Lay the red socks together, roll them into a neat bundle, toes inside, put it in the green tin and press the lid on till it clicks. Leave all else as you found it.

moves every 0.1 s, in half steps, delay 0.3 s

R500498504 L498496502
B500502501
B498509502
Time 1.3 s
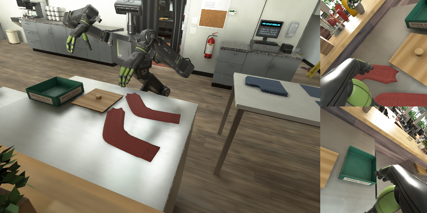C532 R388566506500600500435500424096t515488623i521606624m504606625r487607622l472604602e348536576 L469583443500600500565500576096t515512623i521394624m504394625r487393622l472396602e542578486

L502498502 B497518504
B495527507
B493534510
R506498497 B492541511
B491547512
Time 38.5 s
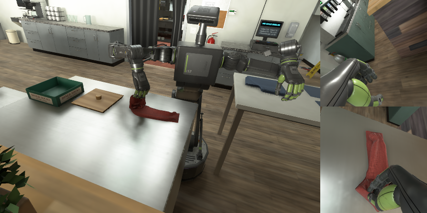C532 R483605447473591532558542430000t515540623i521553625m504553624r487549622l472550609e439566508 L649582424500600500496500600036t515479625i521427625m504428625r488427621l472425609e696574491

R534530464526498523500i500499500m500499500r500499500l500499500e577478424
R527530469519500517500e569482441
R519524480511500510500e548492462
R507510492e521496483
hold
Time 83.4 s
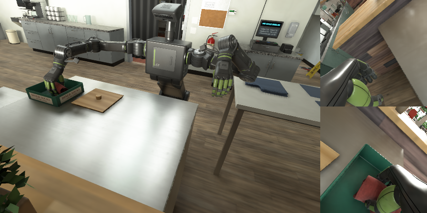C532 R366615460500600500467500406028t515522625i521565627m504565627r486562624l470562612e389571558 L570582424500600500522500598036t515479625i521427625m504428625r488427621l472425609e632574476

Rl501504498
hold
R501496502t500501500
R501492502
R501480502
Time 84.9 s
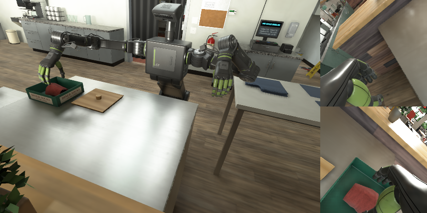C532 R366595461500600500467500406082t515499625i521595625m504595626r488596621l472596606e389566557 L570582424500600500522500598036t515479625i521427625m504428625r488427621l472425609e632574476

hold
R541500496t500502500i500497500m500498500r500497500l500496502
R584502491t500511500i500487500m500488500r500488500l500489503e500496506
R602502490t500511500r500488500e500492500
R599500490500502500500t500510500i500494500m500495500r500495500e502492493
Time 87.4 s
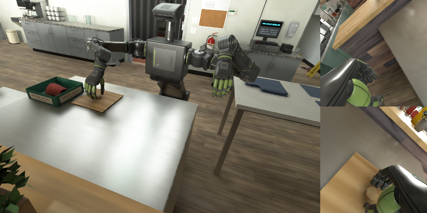C532 R424613454501600501466501406041t515518625i521574625m504575625r488575622l472575609e392569544 L570582424500600500522500598036t515479625i521427625m504428625r488427621l472425609e632575476

Rt500505500i500495500m500495500r500495500l500495500
Rt500505500i500495500m500495500r500495500l500495500
Rt500505500i500494500m500495500r500495500l500495500
Rt500501500i500494500m500495500r499495500l500495500
Ri500494500m500495500r499495500l500495500
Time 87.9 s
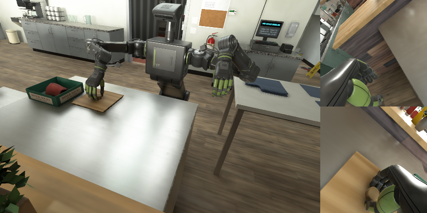C532 R424614454501600500466500406029t515524625i521569626m504567625r488567622l472567609e392569544 L570582424500600500522500598036t515479625i521427625m504428625r488427621l472425609e632575476

Ri500493500m500500499r500495500l500495500
Ri500493499r500495500l500495500
Rt500502499i500492499m500502500r500495500l501495500
Rt500509498i500495498m500499500l501499500
Rt501518496i499492497m500496499
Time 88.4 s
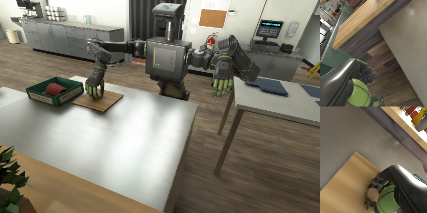C532 R424614454501600500466500406026t515522625i521563626m504563625r487560622l472560609e392569544 L570582424500600500522500598036t515479625i521427625m504428625r488427621l472425609e632575476

Rt502526493i499489496m500494498l500501500
Rt502526493i499487496
Ri499486495m500495498
Rt503523493m500494498
Ri499485495
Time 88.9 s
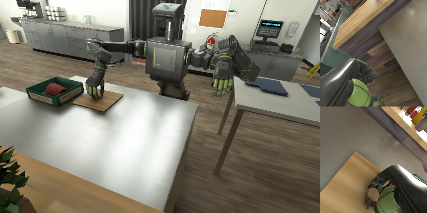C532 R424614454501600500466500406022t515525625i521562626m504563625r487556622l473558609e392569544 L570582424500600500522500598036t515479625i521427625m504428625r488427621l472425609e632575476

hold
R498484501
R498464501
R500438500e502470499
R498422501
R485420504500502500500
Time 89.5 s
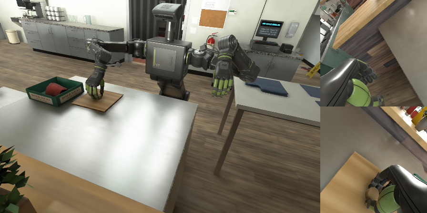C532 R424612454501600501466501406022t515526624i522563626m504563625r487556622l473558609e392568544 L570582424500600500522500598036t515479625i521427625m504428625r488427621l472425609e632575476

R468430506
R441448508
R418466512
R407484514500502500500
R405494515
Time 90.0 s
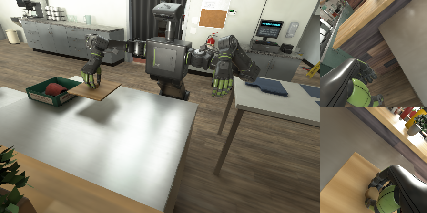C532 R421595454501600501465501406022t515526624i522563626m504563625r487556622l473558609e392562544 L570582424500600500522500598036t515479625i521427625m504428625r488427621l472425609e632574476

R405496515500502500500e495500531
R404496513
R405496512498502501500
R407498514
R411500513498502501500m501492497
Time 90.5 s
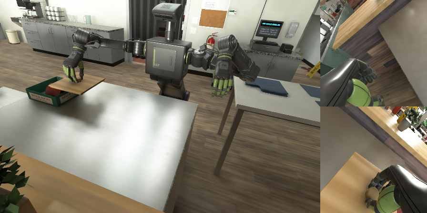C532 R396591457501600501464502407022t515526624i522563626m504563625r487556622l473558609e390563553 L570582424500600500522500598036t515479625i521427625m504428625r488427621l472425609e632575476

R418502512
R435506510500502500500
R452512509
R475508505
hold
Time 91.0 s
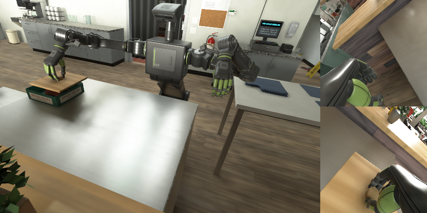C532 R369592461501600500462501407022t515526624i522563626m504563625r487556622l473558609e389565555 L569582424500600500522500598036t515479625i521427625m504428625r488427621l472425609e632575476

R501496502
hold
hold
hold
hold
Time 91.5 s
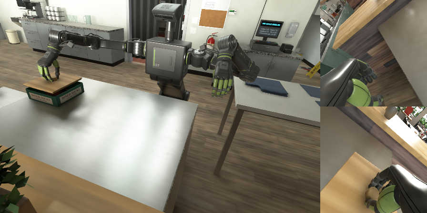C532 R364594461501600501462501408022t515526624i522563626m504563625r487556622l473558609e389565555 L570582424500600500522500598036t515479625i521427625m504428625r488427621l472425609e632575476

R503496500
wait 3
R503510503498498501500
R504522505497496503500
R501522504497496503500
R500514503
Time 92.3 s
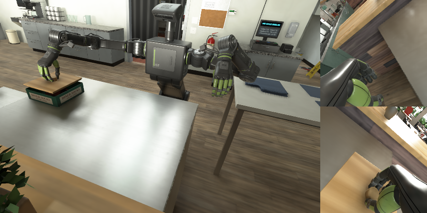C532 R364594461501600501462501408022t515526624i522563626m504563625r487556622l473558609e389565555 L570582424500600500522500598036t515479625i521427625m504428625r488427621l472425609e632575476

R501512502
R503512503
R503512503
R503516503
R501524502
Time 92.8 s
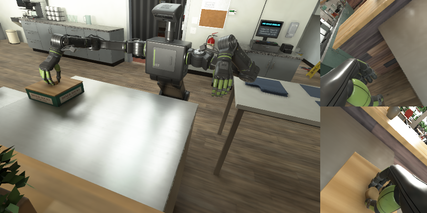C532 R364600461500600499464499407022t515526624i522563626m504563625r487556622l473558609e389568558 L570582424500600500522500598036t515479625i521427625m504428625r488427621l472425609e632575476

R501528502t503521494m501492496
R501530502t502523493i499486495m500494498
hold
R501518502e500498500
R501506502e500494500
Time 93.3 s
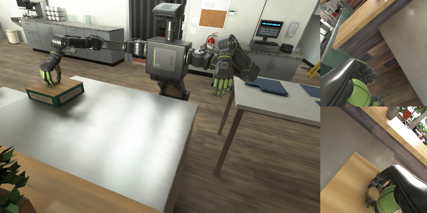C532 R364601461499600497464497407022t515526624i522563626m504563625r487556622l473558609e389568558 L570582424500600500522500597036t515479625i521427625m504428625r488427621l472425609e632575476

R501504502e500496500
hold
hold
R501498502
R501494502
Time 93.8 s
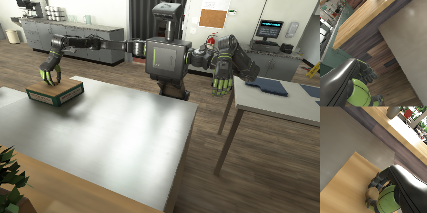C532 R364601461500600498464498407022t515526624i522563626m504563625r487556622l473558609e389567558 L570582424500600500522500598036t515479625i521427625m504428625r488427621l472425609e633574476

R501490502
R501486502
hold
R504488502
hold
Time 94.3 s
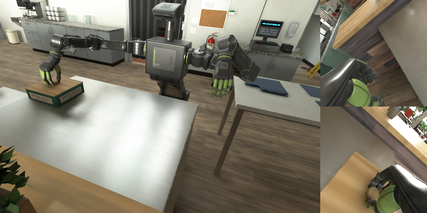C532 R364600461500600499464499407022t515527624i522563626m504564625r487556622l473558609e389567558 L569582424500600500522500598036t515479625i521427625m504428625r488427621l472425609e633574476

hold
hold
R501502502
R501508502
hold
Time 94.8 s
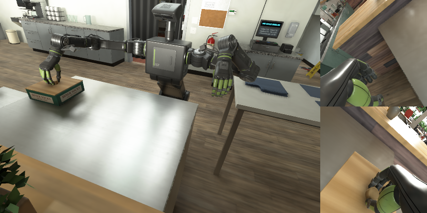C532 R364599461500600499464499407022t515527624i522563626m504564626r487556622l473558609e389567558 L569582424500600500522500598036t515479625i521427625m504428625r488427621l472425609e633574477

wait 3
Rt502514497i499491498m500496499
Rt500502500i500498500m500499500
Rt500498500i500502500m500502500r500502500l500502500
Rt500497500i500504500m500504500r500504500l500504500
Rt500493499i500510499m500508499r500512500l501509500
Rt501483499i500521498m500517499r500521500l500521500
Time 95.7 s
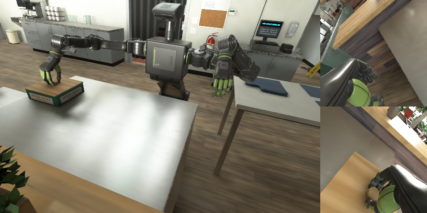C532 R364600461500600499464499407024t514525625i522563626m503564626r487556622l473558609e389567558 L570582424500600500522500598036t515479625i521427625m504428625r488427621l472425609e632574476

Rt501488500i499519499
Rt501493500i499510499m501509500r500512500l500514500
Ri499500500r500507500l500507500
Rt500501500l500504500
R501490502
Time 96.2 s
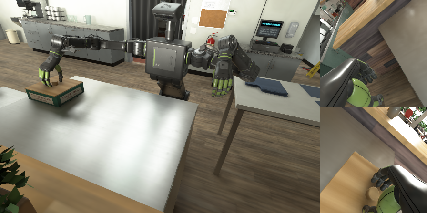C532 R364601461500600499464499407058t515511624i522585625m504582625r487578622l473580609e389567558 L570582424500600500522500598036t515479625i521427625m504428625r488427621l472425609e632574476

R501474502
R503456503
R505444509
R508434519
R515426540
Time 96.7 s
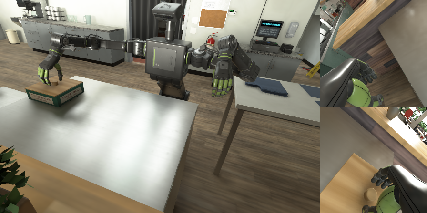C532 R364597461500600499464499407056t515511624i521582625m504582625r487582622l473584609e389567557 L570582424500600500522500598036t515479625i521427625m504428625r488427621l472425609e632574476

R523422554
R524422559
R520434548e502480527
R512464527
hold
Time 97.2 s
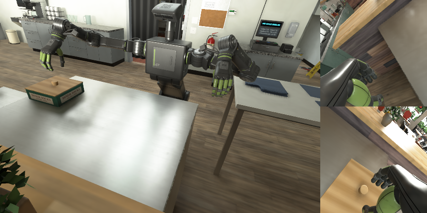C532 R368578470500600499464499407056t515511624i521582625m504582625r487582622l473584609e389562561 L570582424500600500522500598036t515479625i521427625m504428625r488427621l472425609e633574476

hold
hold
hold
hold
hold
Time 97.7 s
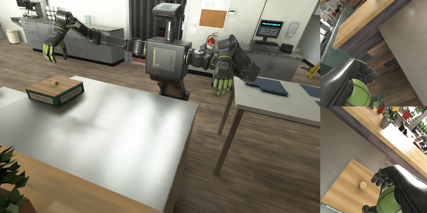C532 R370572475500600499464499407056t515511624i521582625m504582625r487582622l473584609e389560565 L570582424500600500522500598036t515479625i521427625m504428625r488427621l472425609e632575476

hold
hold
hold
hold
hold
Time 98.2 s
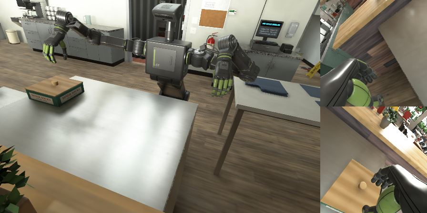C532 R370572475500600499464499407056t515511624i521582625m504582625r487582622l473584609e389560565 L570582424500600500522500598036t515479625i521427625m504428625r488427621l472425609e632575476

hold
hold
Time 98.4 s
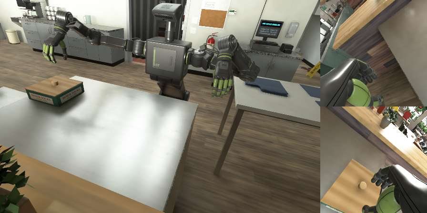C532 R370572475500600499464499407056t515511624i521582625m504582625r487582622l473584609e389560565 L570582424500600500522500598036t515479625i521427625m504428625r488427621l472425609e632575476

hold
hold
hold
hold
hold
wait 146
done
